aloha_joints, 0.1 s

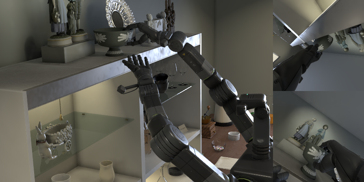R joints 140 9 -82 31 -109 42 -156, 611 -113 1758, 89 15 -42, 42 7 91, 31, tips 15 26 125, 21 79 126, 4 64 125, -12 66 122, -28 84 109. L joints 142 28 -106 82 -38 -20 -10, 497 26 1743, 19 -23 95, -61 73 30, 30, tips 55 -104 74, 27 -143 97, 5 -154 102, -17 -145 98, -40 -123 85. Torso joints 384. Camera -377 1616 2008, 47 -85 -24, -88 -47 -4
[2.471, 0.491, -1.856, 1.438, -0.672, -0.352, -0.174, 0.31, 0.055, -0.104, 0.074, 0.027, -0.143, 0.097, 0.005, -0.154, 0.102, -0.017, -0.145, 0.098, -0.040, -0.123, 0.085, 2.437, 0.162, -1.437, 0.541, -1.894, 0.730, -2.724, 0.32, 0.015, 0.026, 0.125, 0.021, 0.079, 0.126, 0.004, 0.064, 0.125, -0.012, 0.066, 0.122, -0.028, 0.084, 0.109, 0.384]

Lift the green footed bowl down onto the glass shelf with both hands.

[2.471, 0.491, -1.856, 1.438, -0.672, -0.352, -0.174, 0.31, 0.056, -0.104, 0.074, 0.027, -0.143, 0.097, 0.005, -0.153, 0.102, -0.017, -0.145, 0.098, -0.040, -0.123, 0.085, 2.437, 0.163, -1.438, 0.543, -1.895, 0.730, -2.722, 0.26, 0.015, 0.030, 0.125, 0.021, 0.079, 0.126, 0.004, 0.059, 0.125, -0.012, 0.065, 0.122, -0.028, 0.084, 0.109, 0.384]
